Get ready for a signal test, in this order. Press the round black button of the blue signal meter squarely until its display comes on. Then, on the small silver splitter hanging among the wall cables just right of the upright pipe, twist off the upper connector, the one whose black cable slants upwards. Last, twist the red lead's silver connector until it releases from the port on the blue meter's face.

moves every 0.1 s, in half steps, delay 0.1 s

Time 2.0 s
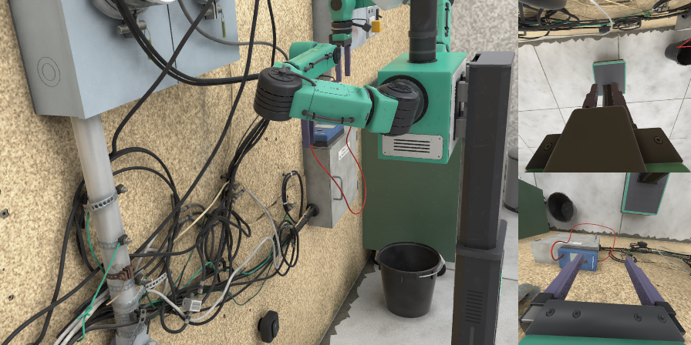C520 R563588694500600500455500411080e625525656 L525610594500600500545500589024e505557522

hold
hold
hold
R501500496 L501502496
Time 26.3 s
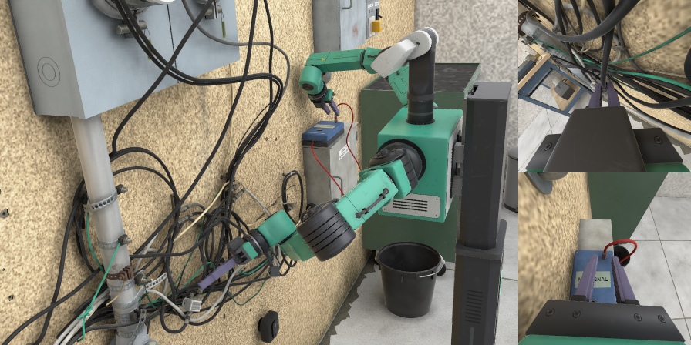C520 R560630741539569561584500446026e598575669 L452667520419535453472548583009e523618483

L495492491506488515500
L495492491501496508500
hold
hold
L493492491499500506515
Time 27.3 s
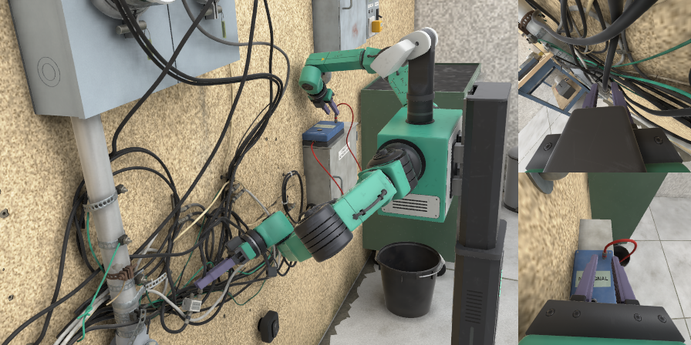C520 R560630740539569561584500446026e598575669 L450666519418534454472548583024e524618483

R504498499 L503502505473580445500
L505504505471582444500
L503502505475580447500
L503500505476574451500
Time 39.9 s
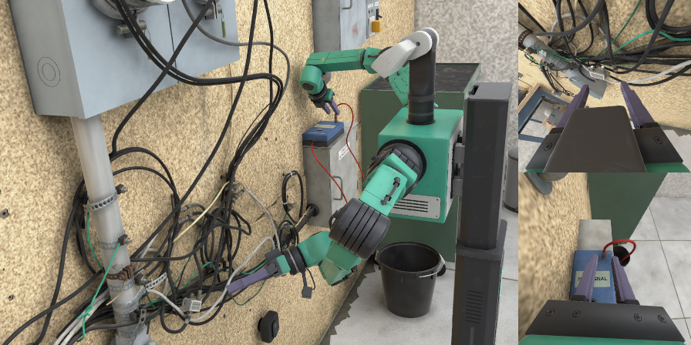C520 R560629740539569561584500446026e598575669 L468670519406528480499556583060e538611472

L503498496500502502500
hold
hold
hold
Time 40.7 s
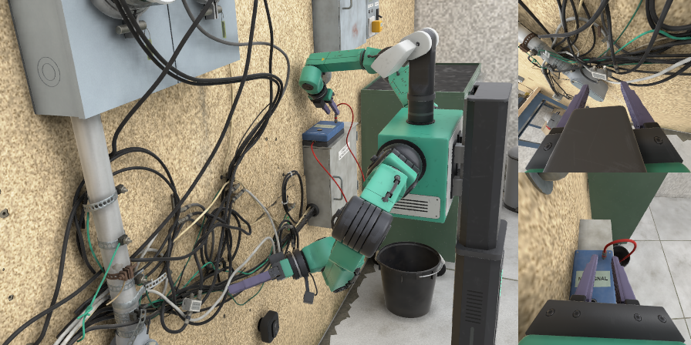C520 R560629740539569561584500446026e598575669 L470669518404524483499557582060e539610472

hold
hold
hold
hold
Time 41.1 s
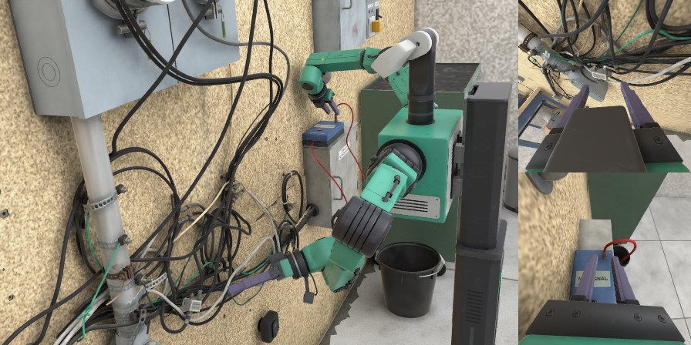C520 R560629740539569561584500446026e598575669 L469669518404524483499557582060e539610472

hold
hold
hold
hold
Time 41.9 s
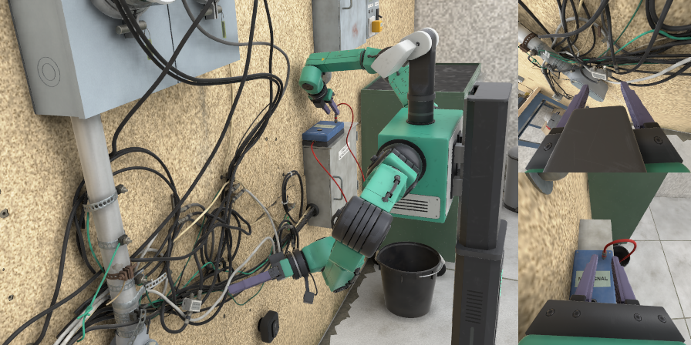C520 R560629740539569561584500446026e598575669 L469669518404524483499557582060e539610472

R508504503
R510508510
R513516517
R515520519
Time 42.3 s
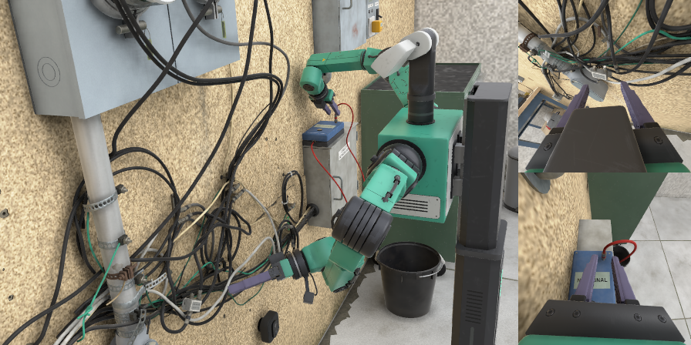C520 R561631742539569561584500446026e599576669 L469669518404524483499557582060e539610472

R513518517
R510512512
R507506507
R506504503500500500482
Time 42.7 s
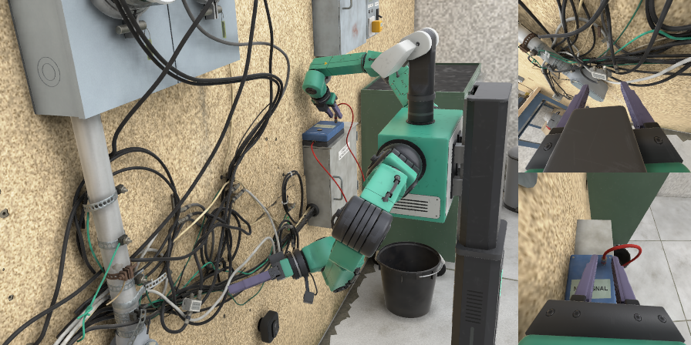C520 R563635745539569561584500446026e599578670 L469669518404524483499557582060e539610472

hold
hold
hold
hold
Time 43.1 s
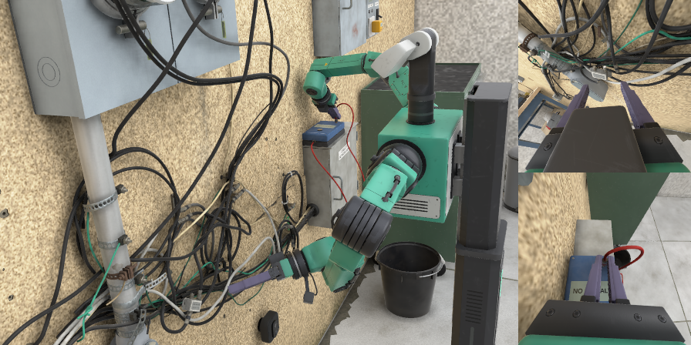C520 R564635746539569561584500446010e599578671 L469669518404524483499557582060e539610472

hold
R500498500500480500497
R500498502500458500500e574494505
R502496502500438502500
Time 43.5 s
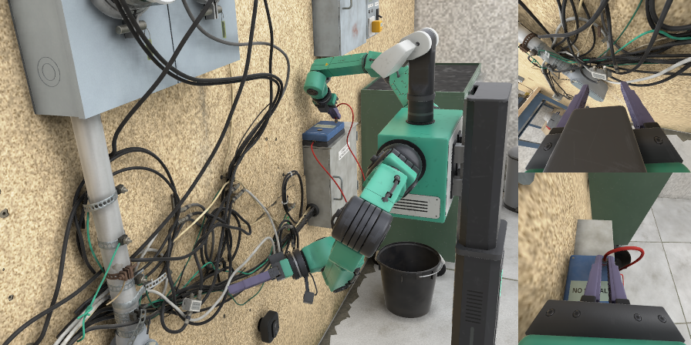C520 R564635746538569561585500447010e602578671 L469669518404524483499557582060e539610472

R502496500500426500500
R498496500500422500500e619532494
R492498497498422500500e593516479
R493498495498424498500e574500470
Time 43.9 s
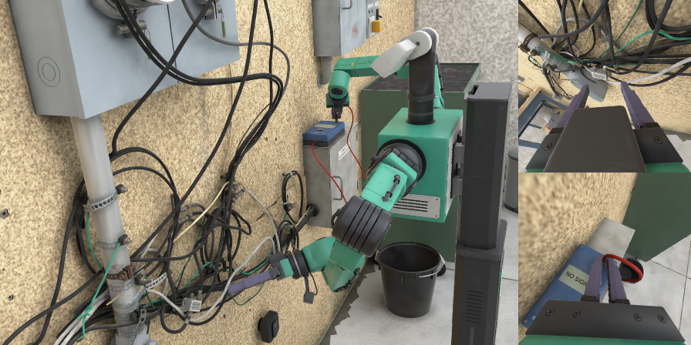C520 R563635747499569572600500501010e627582671 L470669518404524483499557582060e539610472

R497498493500426498500e567516475
R499500496500428500500
R501500496498428498500
R500500498500428498500
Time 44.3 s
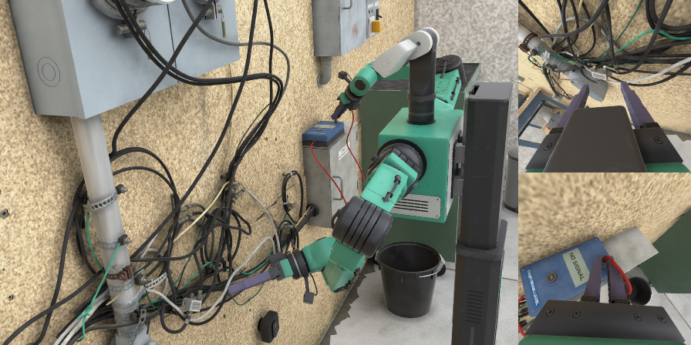C520 R562635746460569560584501555010e643586666 L469669518404524483499557582060e538610472

R500500500500428498500
R500500500502428498500
R500500498502432498500
R501498496502450498500
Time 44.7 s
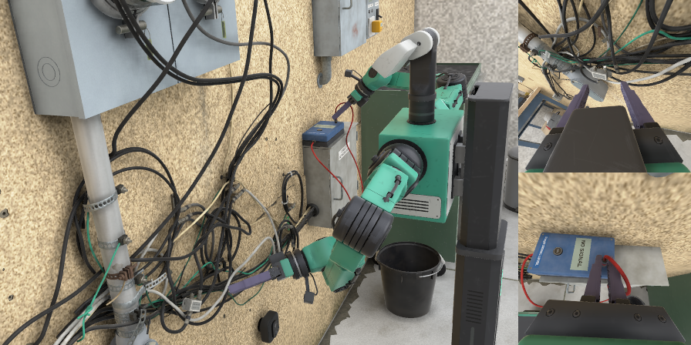C520 R561635745435569530542500591010e644600670 L470669518404524483499557582060e539610472

R503500496500470500517
R503500496500486500500
hold
hold
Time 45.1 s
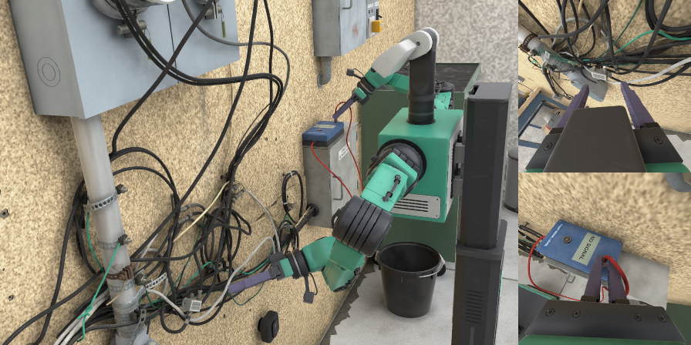C520 R561635745429569512517500599021e637606674 L469669518404524483500557582060e538610472

R506498499500504498500
R504498503500524498500
R504498503500546500500
R506496501500564500500
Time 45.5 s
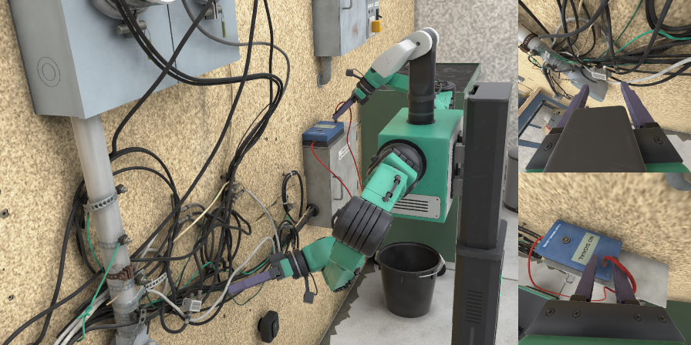C520 R561636745430570517524500597026e639604673 L470669518404524483499557582060e539610472

R506496501500574500500
R504496501500576502500
R504496501500576502500e474414483
R504496503500574502500
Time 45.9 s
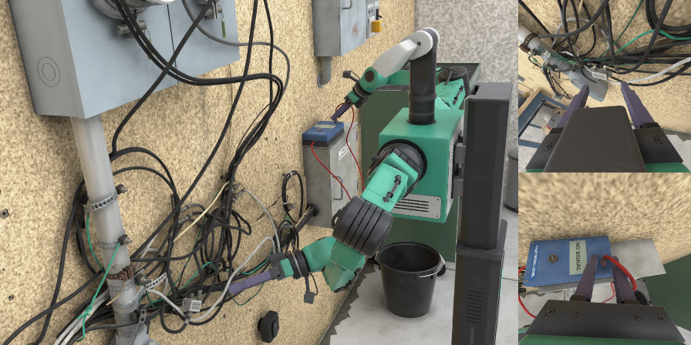C520 R562636746448570550569499572026e645592667 L470669518404524483499557582060e538610472

R504498501500574502500
R504500499500582500500e407442508
R506500499500592500500e396480525
R510498502502598502500 L502500500
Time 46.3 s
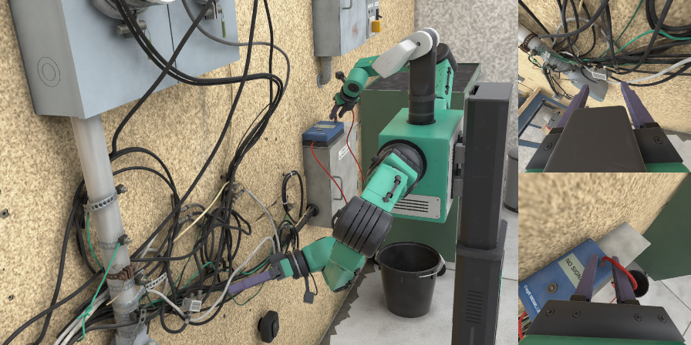C520 R562635746484570570597499524027e630574666 L470669518404524483499557582060e538610472

R510498500502592502500
R503500494500578502500e383516510
R501502492500554502500
R505502495500530500481
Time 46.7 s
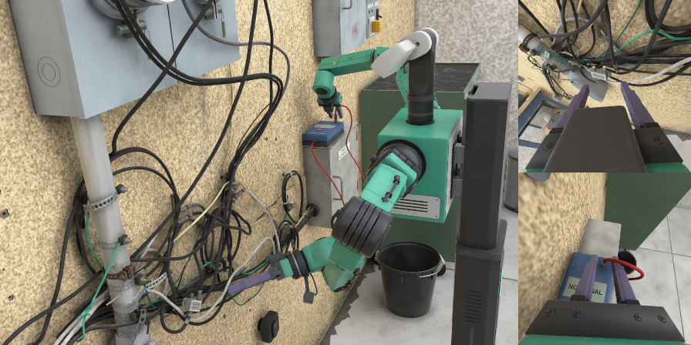C520 R563635747530569566591500458027e604575669 L469670518404524483500557582060e538610472

R507498497500512500500
hold
hold
hold
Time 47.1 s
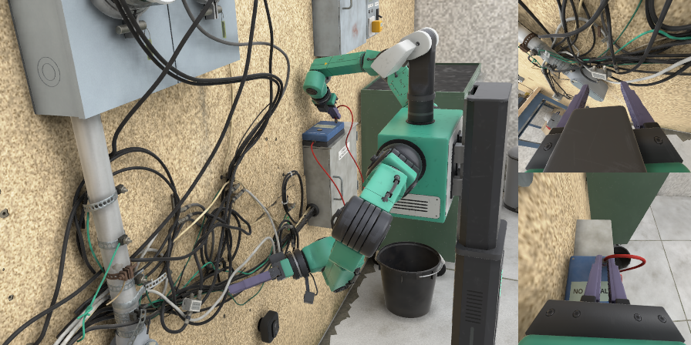C520 R564635746539569560584500446010e598577669 L470669518404524483499557582060e539610472

hold
R502498500500494500497e511502504
R502498502500476500500e542496505
R502498502500454500500
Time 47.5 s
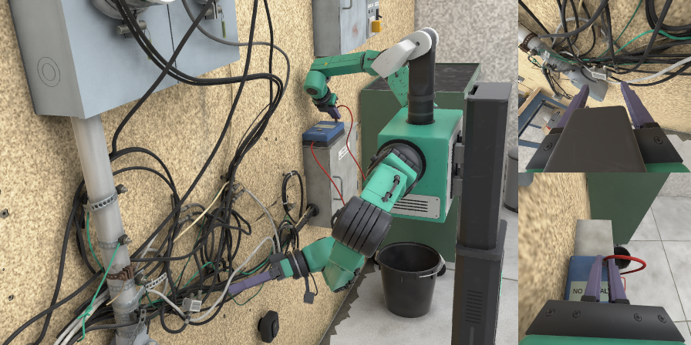C520 R564635746538569561585500447009e599577670 L470669518404524483499557582060e539610472

R502498502500432500500
R502498500500418500500
R496498497500412500500e620516484
R493500495498410500500e595504470
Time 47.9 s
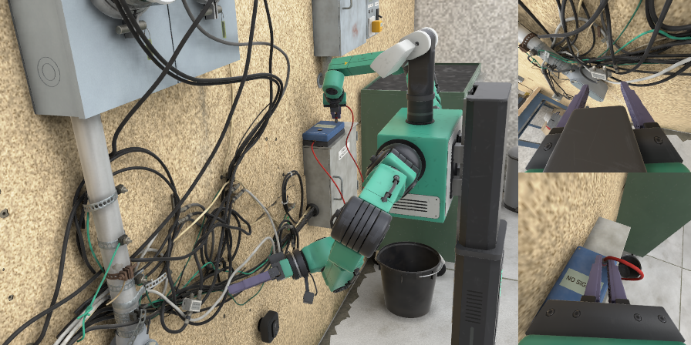C520 R564635747506569572600500491009e622577670 L469670518404524483500557582060e538610472

R495500495498416498500e583522476
R497500495500424500500
R496500497500428500500
R498500498500428498500
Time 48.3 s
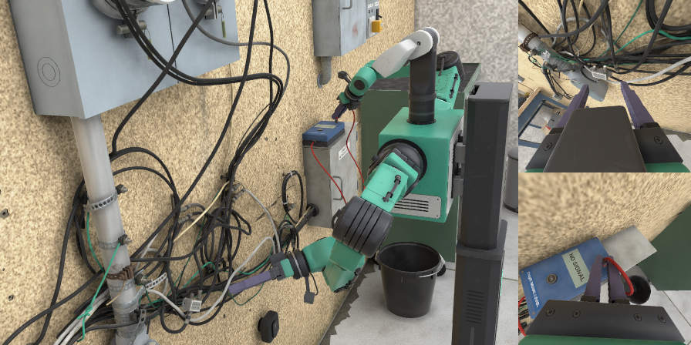C520 R562635746466570564588500547009e641584666 L470669518404524483499557582060e538610472

R498502500500426498500
R498500500500428500500
R498500498502432500500
R498500498502446500500
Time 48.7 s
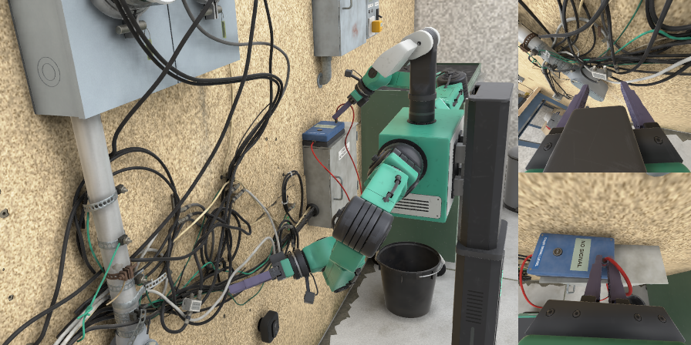C520 R561635745436570532545500589009e644599669 L470669518404524483499557582060e538610472

R500500498500466500500
R500500498500484500500
hold
hold
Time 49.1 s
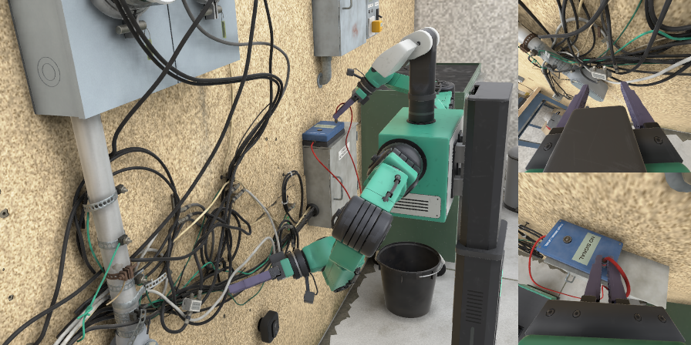C520 R561635745429569512517500599009e637605674 L470669518404524483499557582060e538610472

hold
R500500498500500500517
hold
hold
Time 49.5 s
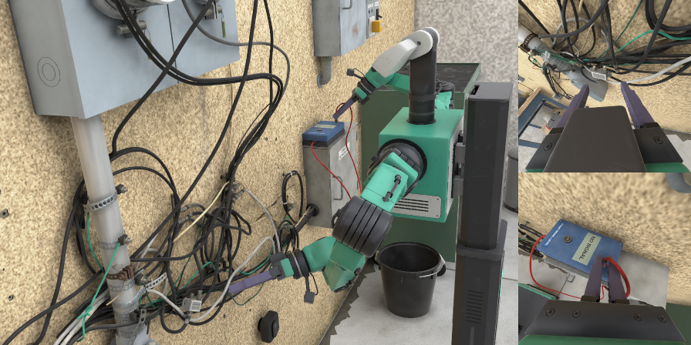C520 R561635745429569512517500599011e637605674 L470669518404524483499557582060e538610472

R504498501
R504496501500510498500
R504496501500534498500
R506498503500556500500
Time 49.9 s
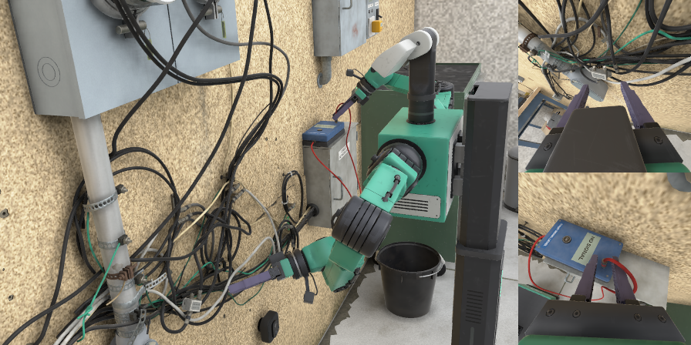C520 R561636745429569513517500598026e638605674 L470669518404524483499557582060e538610472

R506498501500568502500
R506496501500574500500
R506496501500576500500e490416478
R504496503500576502500
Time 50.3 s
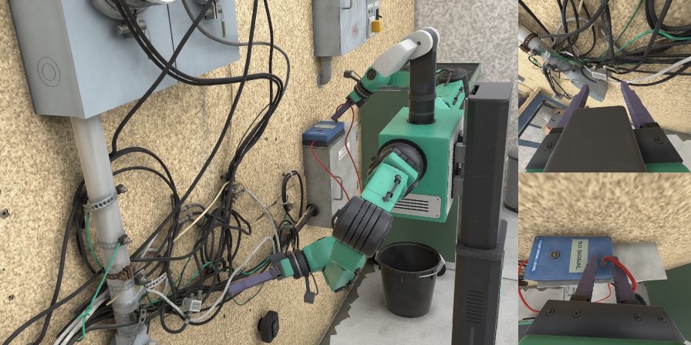C520 R562635746444570545563499578026e645593667 L470669518404524483499557582060e538610472

R504496501500574502500
R504500499500576502500
R504502499500590502500e389450509
R504500499500602502500e383498531
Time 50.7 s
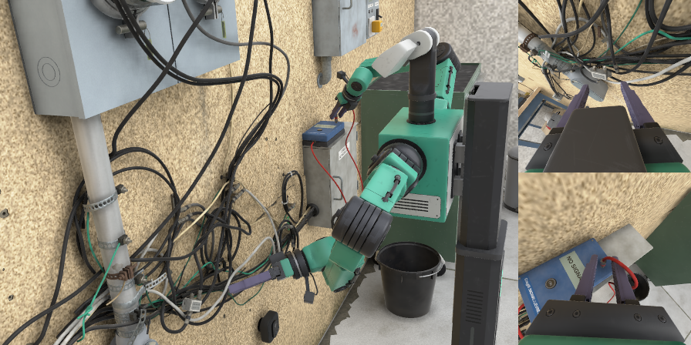C520 R563635746477569568594499533026e632573664 L470669518404524483499557582060e538610472

R510498502500600502500
R509500497500590502500e379524518
R505500493500564500500e411530513
R505502493500538500482e446526509
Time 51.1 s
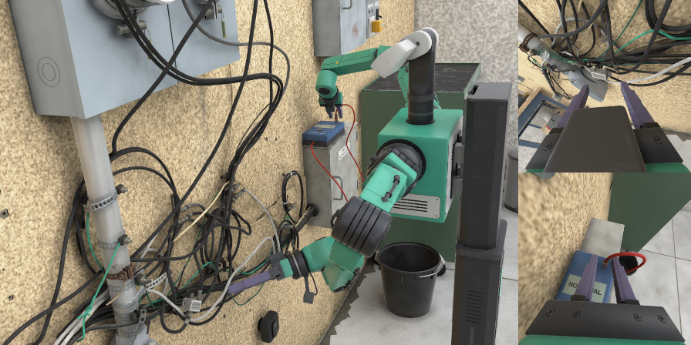C520 R563635747527569567593500462026e606574669 L469670518404524483500557582060e538610472

R505500497502518500500e475516506
hold
R504498499500500500497
hold
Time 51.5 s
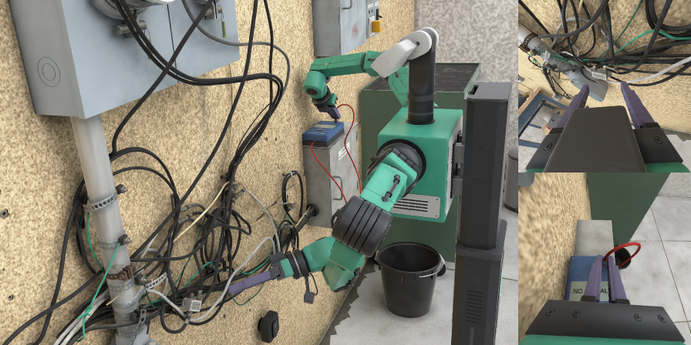C520 R564635746539569561584500446010e599577670 L470669518404524483499557582060e539610472

R502498500500484500500
R502498500500464500500
R504498503500440500500
R502498502500424500500
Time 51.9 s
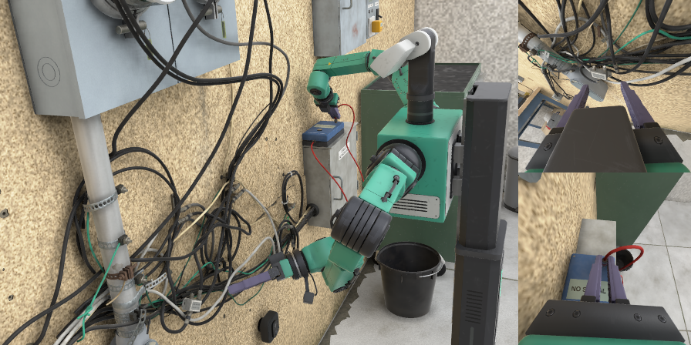C520 R563635746534569564588500453009e605576670 L469670518404524483500557582060e538610472

R498498500500414500500e625518491
R494500497498408498500e606508474
R495500495498412498500e588516472
R497500495500422500500
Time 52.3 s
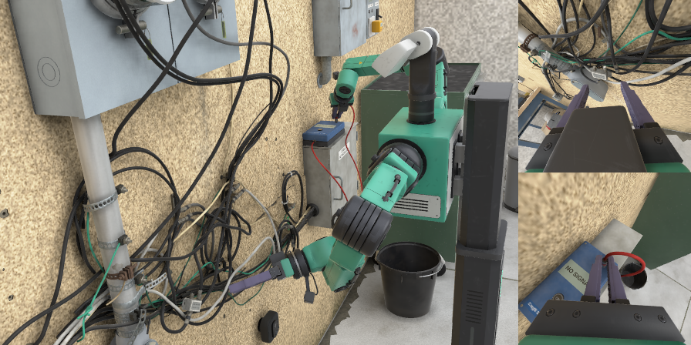C520 R563635747486569571598500519009e631578668 L470669518404523483499557582060e538610472

R498500498500426500500
R498500498500428498500
R498500498500428498500
R498500500500428498500
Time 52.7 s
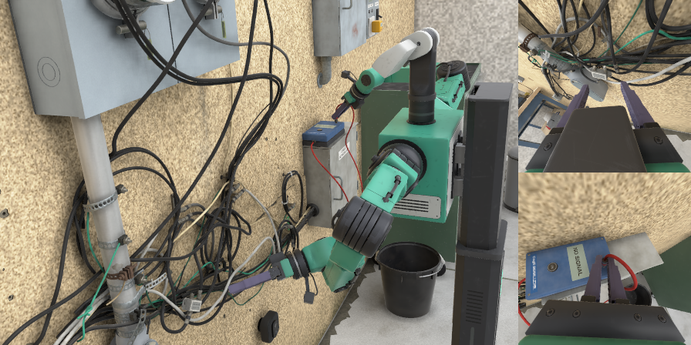C520 R562635745449569551571500570009e645591666 L470669518404524483499557582060e538610472

R498500500502430498500
R498500498502440500500
R501500496500458500500
R501500496500476498517
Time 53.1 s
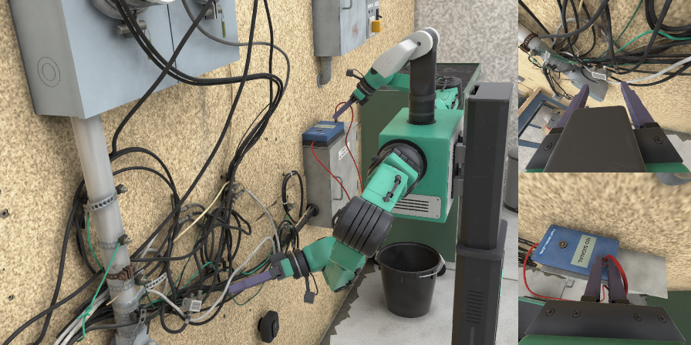C520 R561635745430569520527500596009e641603672 L470669518404524483499557582060e538610472

hold
hold
hold
R504498501500510500500
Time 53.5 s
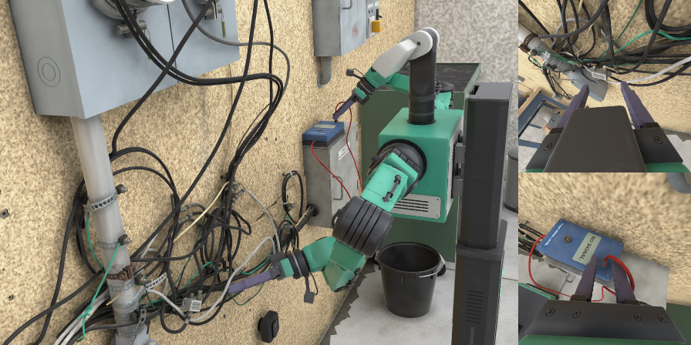C520 R561635745429569512517499599026e637606674 L470669518404524483499557582060e538610472

R506496503500532500500
R506496503500554500500
R506498501500570500500
R506498501500576500500
